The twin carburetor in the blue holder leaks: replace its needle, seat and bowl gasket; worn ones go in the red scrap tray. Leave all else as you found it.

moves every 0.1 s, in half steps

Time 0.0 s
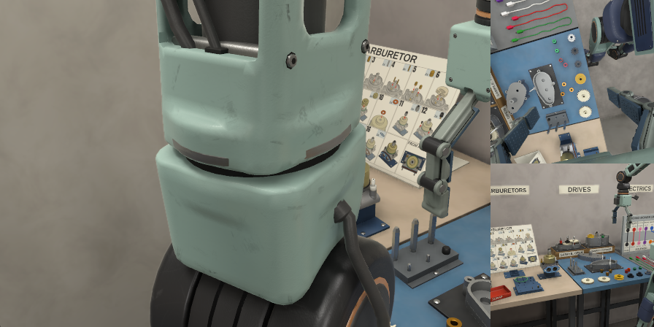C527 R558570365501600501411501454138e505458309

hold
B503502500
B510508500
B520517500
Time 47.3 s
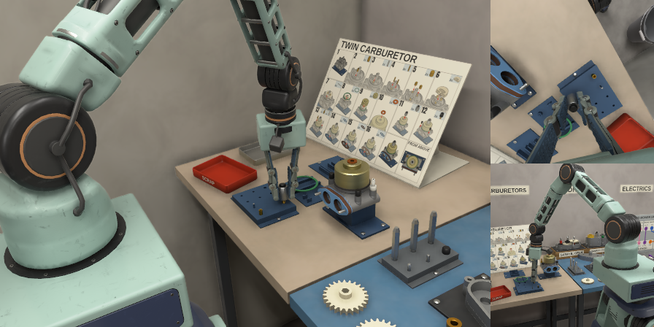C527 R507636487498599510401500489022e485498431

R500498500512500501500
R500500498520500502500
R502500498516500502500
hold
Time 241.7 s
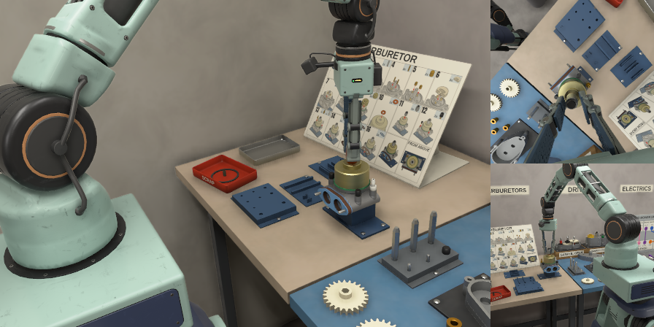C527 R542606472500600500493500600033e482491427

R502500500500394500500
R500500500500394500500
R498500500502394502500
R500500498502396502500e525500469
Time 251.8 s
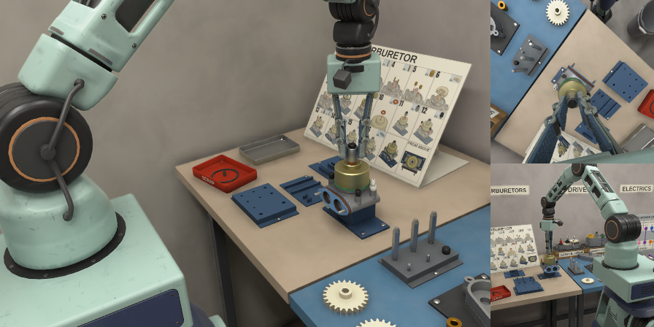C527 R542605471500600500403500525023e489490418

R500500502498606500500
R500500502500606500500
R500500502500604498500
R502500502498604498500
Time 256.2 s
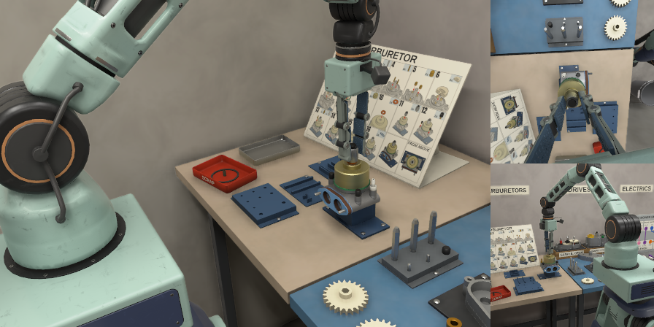C527 R542605471500600500430500428032e494492412

R500500500502394502500e525510471
R500500500500396500500
R500500500500396500500
R500500502502394500500
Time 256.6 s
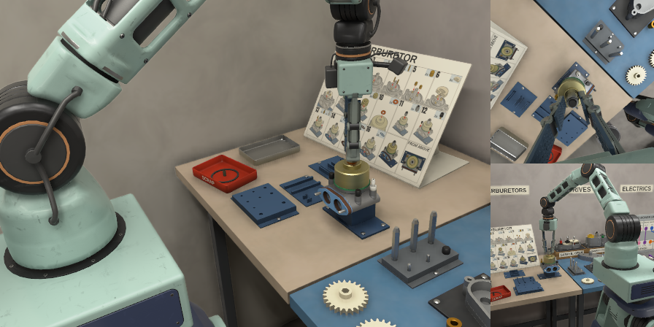C527 R542606471500600500502500400032e499494407

R502500500502418500482
R500500498500460500500
hold
hold
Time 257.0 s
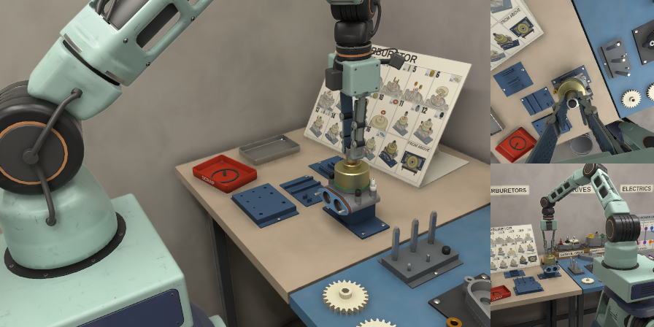C527 R542605471500600500530500404023e501495405

hold
hold
R498500500500524500500
R498500500500566500500
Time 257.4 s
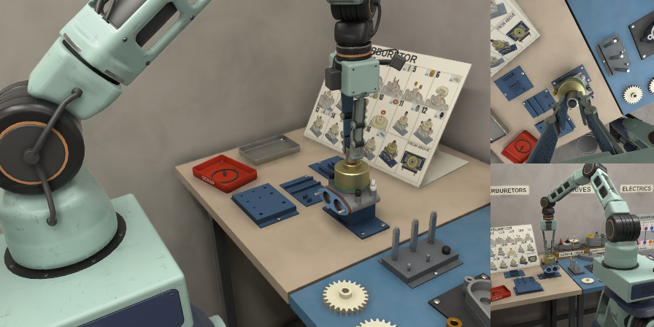C527 R542605471500600500516500401023e500495405

R498500500500596500500e486492516
R498502500500604500500
R498502500498606500500
R498502502498606500500
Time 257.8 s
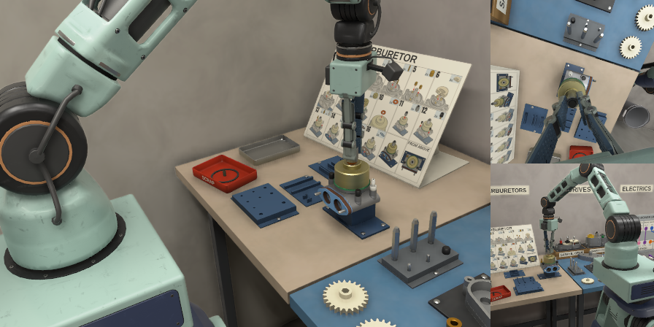C527 R542605471500600500442500419023e497493409

R498502502498606500500
R498502502498606500500
R498502502498606500500
R500502502498606500500
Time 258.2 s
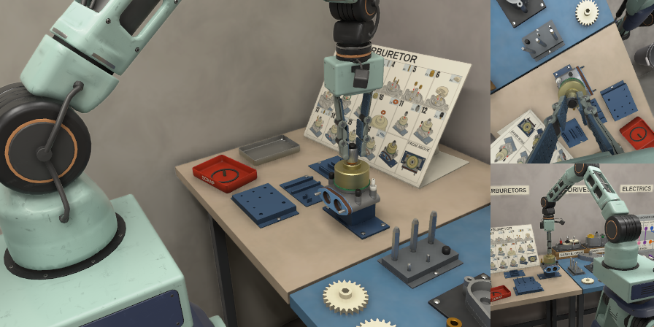C527 R542605471500600500401500485023e492491415

R500502502498606500500
R500502502500606500500e484498520
R500502502500604500500
R500502502498606500500
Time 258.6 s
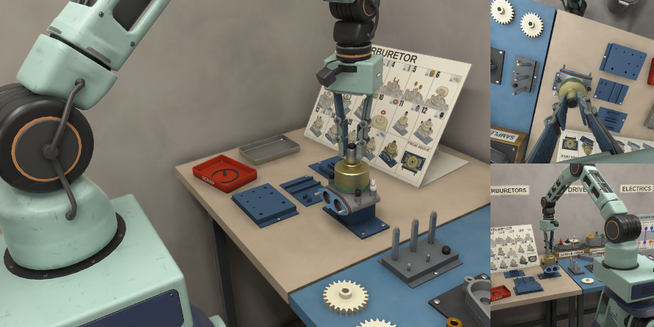C527 R542605471500600500420500561023e488490420

R500502502498606498500
R502502502498606498500
R502500502498606498500
R502500502498606498500
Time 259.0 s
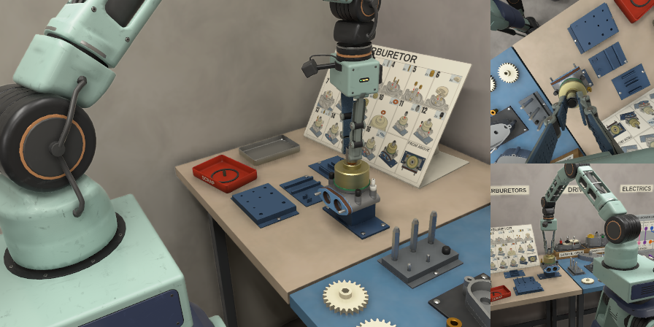C527 R542605471499600500488500599023e483491425

R502500500498606498500e482502520
R502500500498606498500
R502500500498606498500
R502500500496606498500
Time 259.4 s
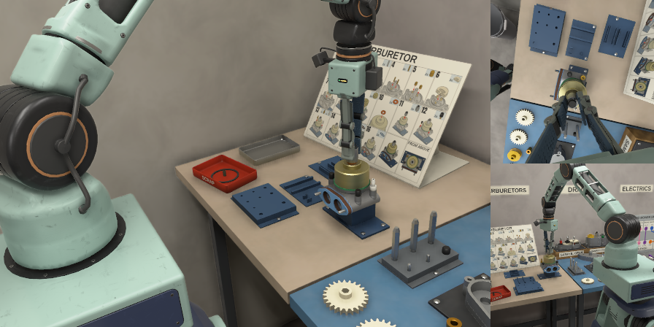C527 R542605472500600501563499578023e479491430

R502500500496604498500
R502500500498604498500
R502500498498606500500
R502500498498606500500
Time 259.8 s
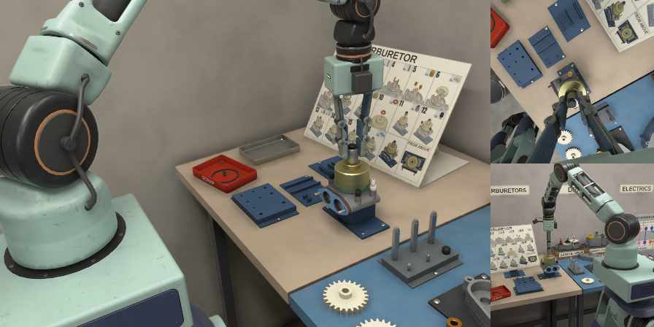C527 R542606472500600501600500510023e474494435

R502500498498582500500
R500500498498540500500
hold
hold
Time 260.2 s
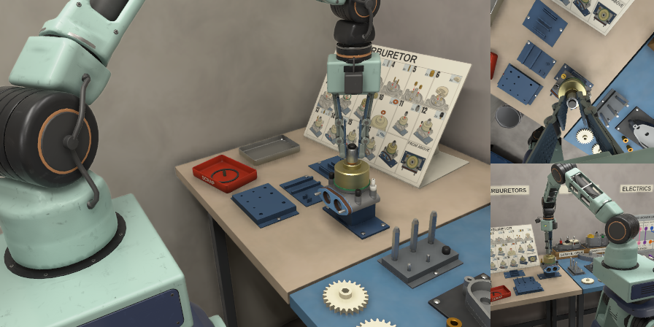C527 R542606472500600501598500482023e472495438

R500500498498500500510
R500500498498500500509
hold
hold
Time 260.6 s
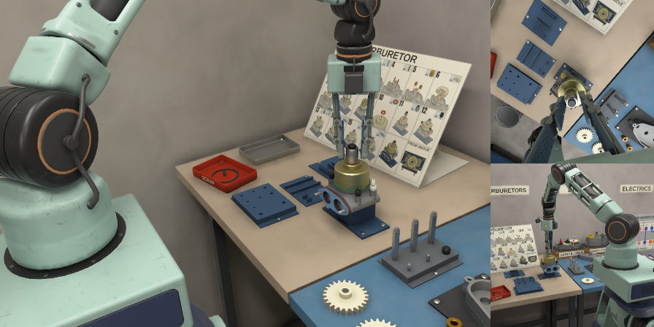C527 R542605471500600500598500482032e472495438

R500500502500492500500
R500500500500456500500
R500500500502416500500
R500500500502398502500e523486471
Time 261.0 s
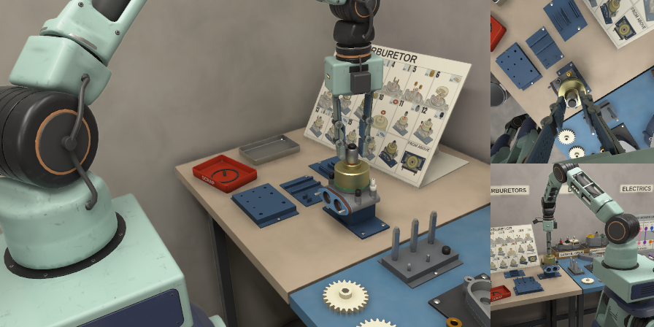C527 R542606471500600500597500524032e474494436

R500500500500394502500
R500500500500394500500
R500500500502394500500
R500498500502394502500
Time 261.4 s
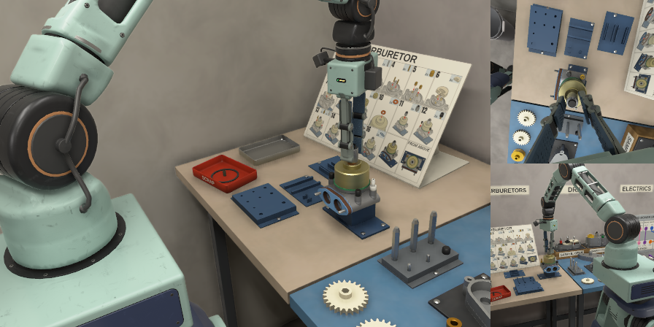C527 R542606471500600500550500586032e478492431

R500500500500396502500
R500500500500394500500
R500500500502394500500
R500500500502394502500e525498471
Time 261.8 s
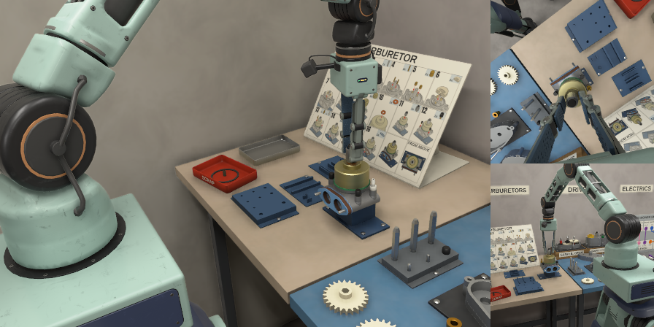C527 R542606471500600500474500596032e482491426

R500500500500394502500
R500500500500394500500
R500498500500396500500
R500500500500396502500
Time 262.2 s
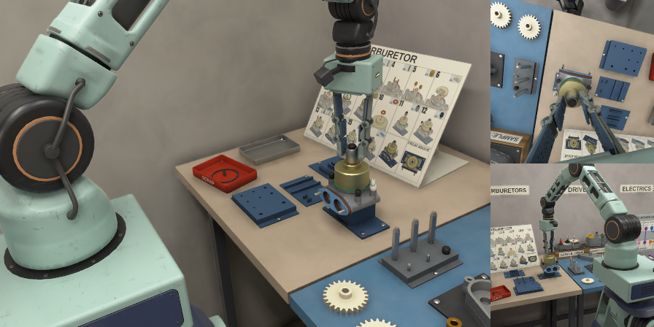C527 R542605471500600500412501548032e487490420

R500500500500394502500
R500500500502394502500
R500500500502394500500e525504471
R500500500502396500500
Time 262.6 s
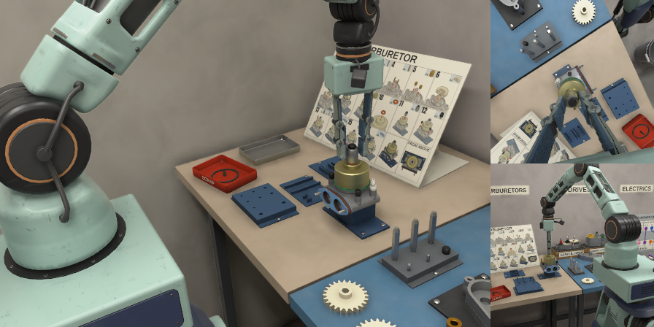C527 R542605471500600500404500471032e492491415

R500500500500396500500
R500500500500394502500
R500502500500394502500
R500500500502394500500
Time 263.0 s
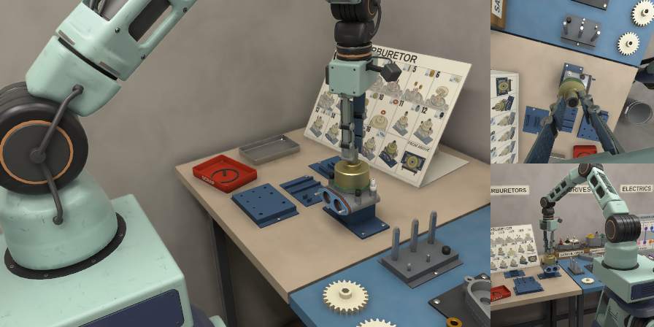C527 R542606471500600500454500411032e496493410

R500500500502394500500
R500500500500394500500
R500500500500402500482
R500500500500438500500
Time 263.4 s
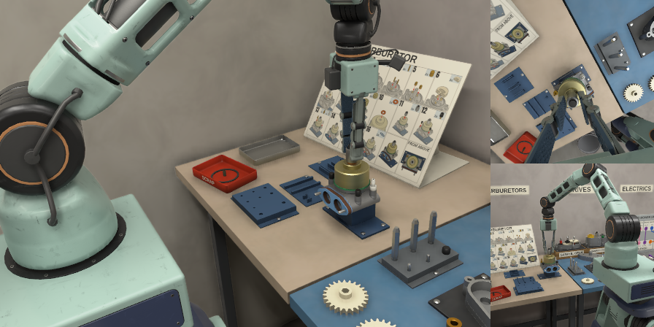C527 R542605471500600500525500403025e500495406

R500500498500478502500
hold
hold
hold
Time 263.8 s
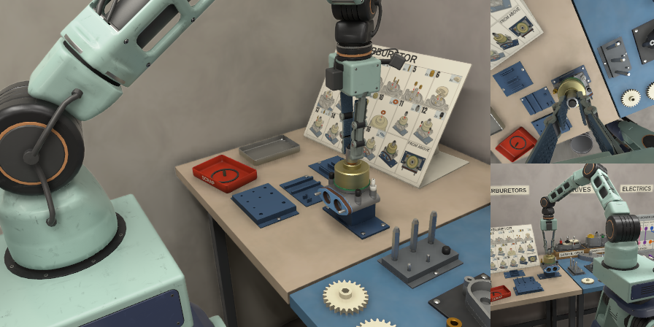C527 R542605471500600500529500404023e501496405

R500500500500508500500
R500500500500544500500e496496504
R500500500500584498500
R498500500500604498500
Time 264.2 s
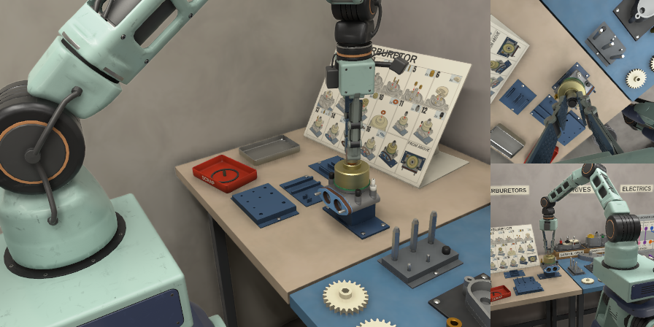C527 R542605471500600500487500401022e500494407

R498502500500606500500
R498502500498606500500
R500502502498604500500
R500502502498604500500
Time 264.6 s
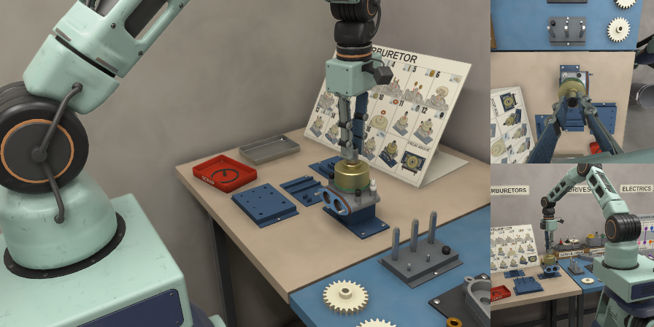C527 R542605471500600501420500440022e495492412

R500502502498606500500e482496522
R500502502498606500500
R500502502498606500500
R500502502498606500500
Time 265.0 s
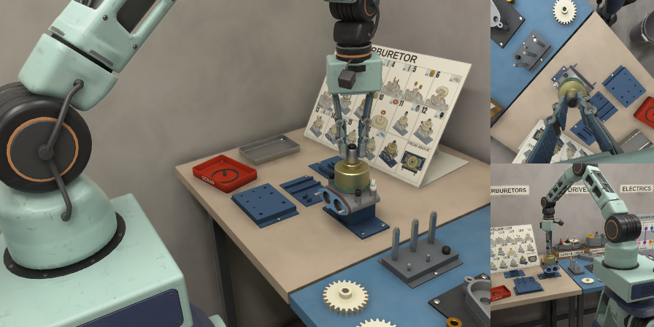C527 R542605471500600500401500515022e490491417

R500502502498606500500
R500502502498606500500
R500502502498606498500
R500502502498606498500e482502520
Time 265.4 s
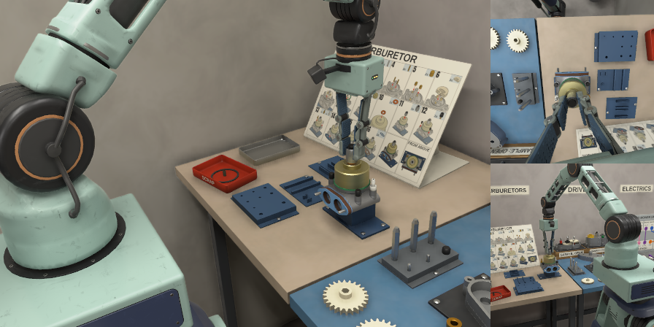C527 R542605471500600500442500582022e486490422

R502500502498606498500
R502500500498604498500
R502500500498604498500
R502500500498604498500
